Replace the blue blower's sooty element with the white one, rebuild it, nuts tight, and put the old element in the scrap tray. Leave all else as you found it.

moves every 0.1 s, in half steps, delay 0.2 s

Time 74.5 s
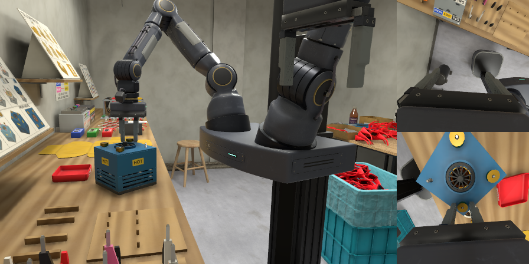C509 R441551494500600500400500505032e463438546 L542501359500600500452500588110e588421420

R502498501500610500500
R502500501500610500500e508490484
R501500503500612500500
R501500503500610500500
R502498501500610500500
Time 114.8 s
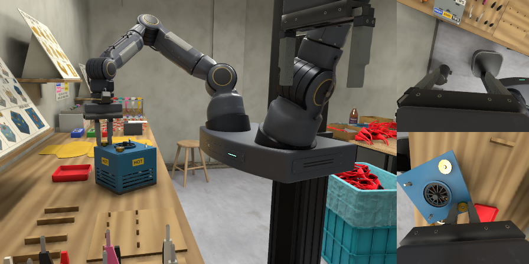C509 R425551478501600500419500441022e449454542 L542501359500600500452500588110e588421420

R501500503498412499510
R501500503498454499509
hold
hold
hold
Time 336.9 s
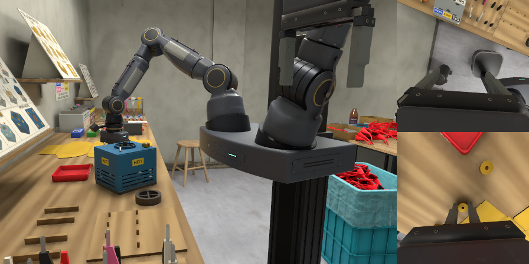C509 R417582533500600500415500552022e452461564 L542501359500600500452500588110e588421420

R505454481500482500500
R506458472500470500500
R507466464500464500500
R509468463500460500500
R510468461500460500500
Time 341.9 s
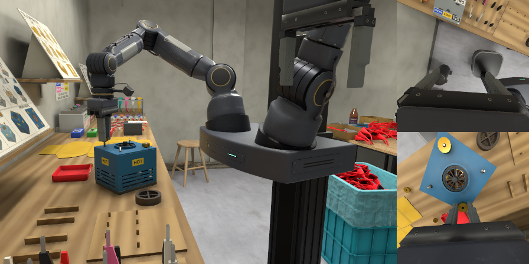C509 R425547478500600500484500401022e447458546 L542501359500600500452500588110e588421420

R502510501
R502510501
R502508501
hold
R502498501
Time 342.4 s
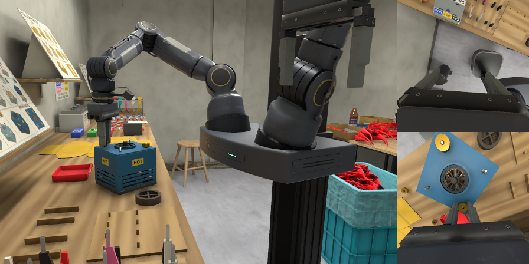C509 R425550477500600500484500401022e446459545 L542501359500600500452500588110e588421420

hold
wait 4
R499498502500514500500
R499498502500532500500
R499500502500552500500
R499500502500568500500
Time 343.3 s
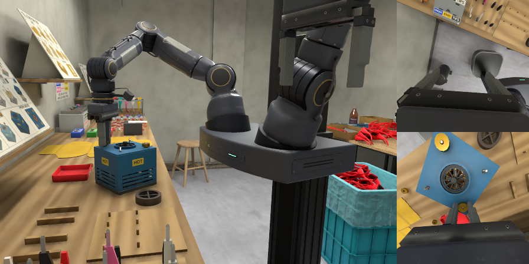C509 R425551478500600500481500402022e446459545 L542501359500600500452500588110e588421420

R499498502500586500500
R499498502500602500500e509482488
R499498502499610502500
R499498502499612502500
R501498503500612500500
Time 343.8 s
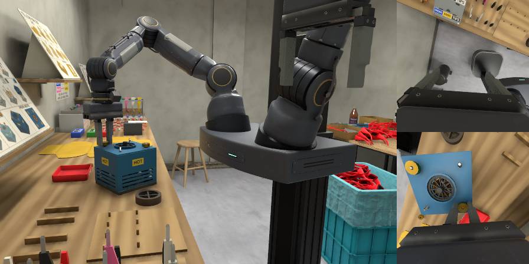C509 R425551477500600500426500433022e448455542 L542501359500600500452500588110e588421420

R501498503500610500500e512482485
R501498503500610500500
R501498503500612500500
R503498503500610500500
R503498503500610500500
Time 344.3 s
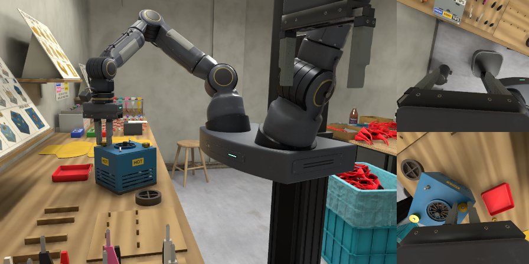C509 R425551477500600500403500525022e451449538 L542501359500600500452500588110e588421420

R503498503500610500500e511482481
R503498503500610500500
R504498501500610500500
R504498501500612500500
R504498501500610500500e512486479
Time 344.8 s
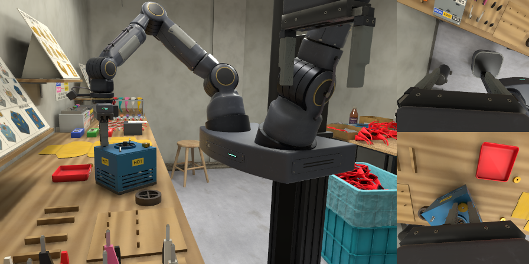C509 R425551477500600500466500594022e455444532 L542501359500600500452500588110e588421420

R504498501500610500500
R504498501500612500500
R504498499500602500510
R504498499500568500509
R503498499
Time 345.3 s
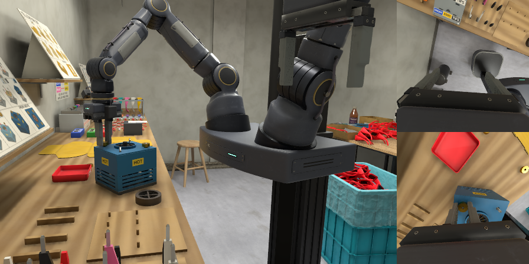C509 R425551478500600500560500580022e458440526 L542501359500600500452500588110e588421420

hold
hold
hold
R501500503500492500500
R501498503500456500500
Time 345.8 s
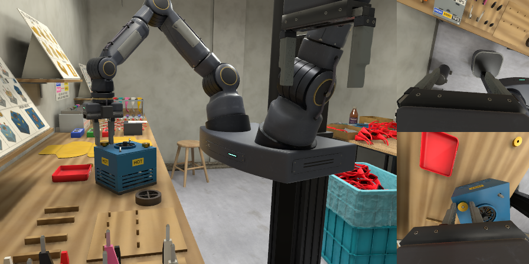C509 R425551477500600500581500559031e460439524 L542501359500600500452500588110e588421420

R501498503500418500500e487514525
R502498501500394500500
R501500503500390500500
R502500501500388500500
R501500503500388500500
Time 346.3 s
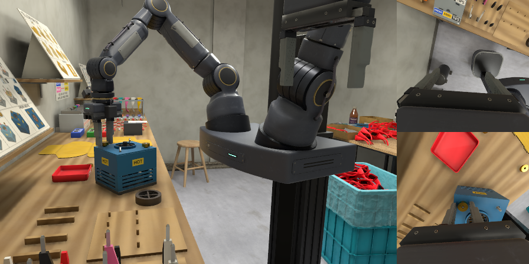C509 R425551478500600500545500590031e458441527 L542501359500600500452500588110e588421420

R502498501500388500500
R501498503500388500500e483520528
R502500501500390500500
R501500503500390500500
R502498501500388500500
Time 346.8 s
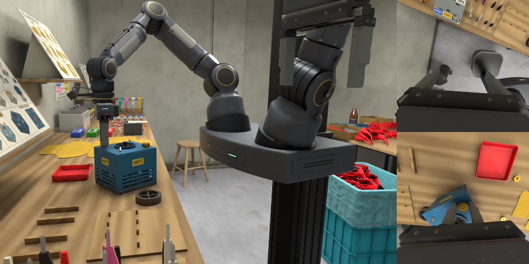C509 R425550477500600500450500587031e454445533 L542501359500600500452500588110e588421420

R502498501500388500500
R502500501500390500500e485524522
R501500503500390500500
R501500503500390500500
R502498501500390500500
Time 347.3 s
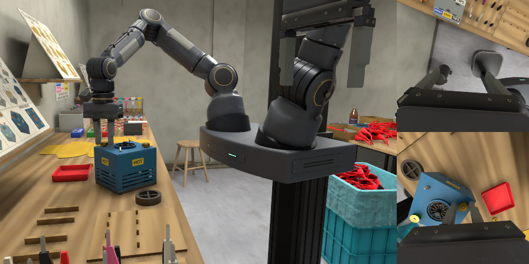C509 R425551477500600500400500506031e451450539 L542501359500600500452500588110e588421420

R502498501499388502500e486526521
R501498503499390502500
R501500503500388500500
R502500501500396500500
R500500500500432500500
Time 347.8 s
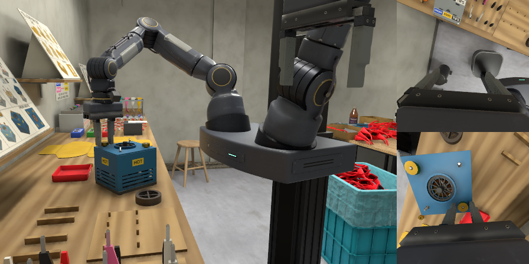C509 R425551478500600500439500420031e448456544 L542501359500600500452500588110e588421420

R502500501500472500500
hold
hold
R501498503500502500479
hold
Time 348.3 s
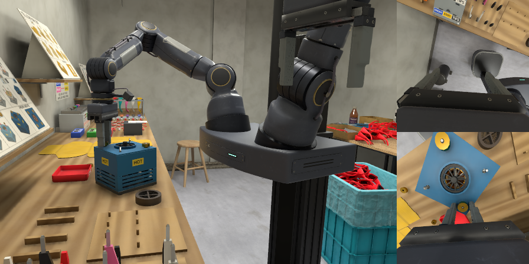C509 R425551477500600500485500401031e446459545 L542501359500600500452500588110e588421420

hold
hold
R502498501500506500500
R502498501500542500500e501496496
R502498501500584500500
